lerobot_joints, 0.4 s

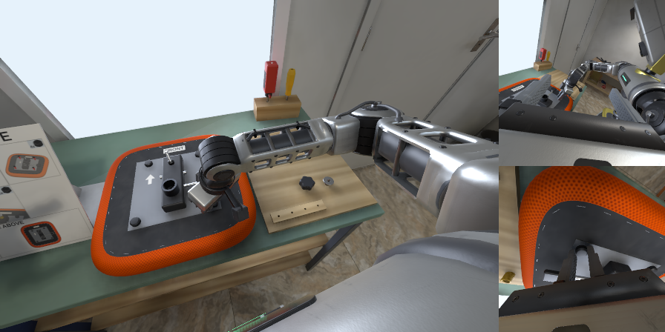R joints 64 28 -87 116 52 -83 57, 378 -32 80, 23 13 -96, -50 87 0, 21. L joints 1 44 48 122 -41 92 -24, 276 279 416, 21 -98 -7, -96 -22 17, 110. Torso joints 469. Base. Head -21 50. Camera 111 -28 517, 60 -23 -77, -36 -93 0
{"right_j1.pos": 63.6, "right_j2.pos": 28.3, "right_j3.pos": -86.9, "right_j4.pos": 115.6, "right_j5.pos": 52.1, "right_j6.pos": -82.7, "right_j7.pos": 57.0, "right_grip.pos": 19, "left_j1.pos": 1.4, "left_j2.pos": 43.8, "left_j3.pos": 47.9, "left_j4.pos": 121.9, "left_j5.pos": -41.2, "left_j6.pos": 91.9, "left_j7.pos": -23.7, "left_grip.pos": 100, "t1.pos": 468.7, "forward.pos": 0.0, "left.pos": 0.0, "turn_left.pos": 0.0, "pan.pos": -21.2, "tilt.pos": 50.0}

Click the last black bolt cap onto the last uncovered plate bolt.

{"right_j1.pos": 61.8, "right_j2.pos": 28.0, "right_j3.pos": -88.2, "right_j4.pos": 113.4, "right_j5.pos": 50.2, "right_j6.pos": -80.8, "right_j7.pos": 56.2, "right_grip.pos": 0, "left_j1.pos": 1.7, "left_j2.pos": 44.1, "left_j3.pos": 47.3, "left_j4.pos": 121.5, "left_j5.pos": -41.4, "left_j6.pos": 91.7, "left_j7.pos": -23.8, "left_grip.pos": 100, "t1.pos": 467.9, "forward.pos": 0.0, "left.pos": 0.0, "turn_left.pos": 0.0, "pan.pos": -21.2, "tilt.pos": 50.0}
